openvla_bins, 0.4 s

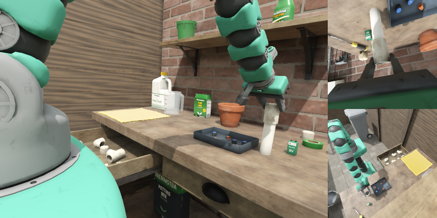R 349 -9 617, 58 58 57, -60 -17 78, 40. Camera 398, 4 -99 -16

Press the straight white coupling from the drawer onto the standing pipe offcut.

127 131 129 127 128 127 70
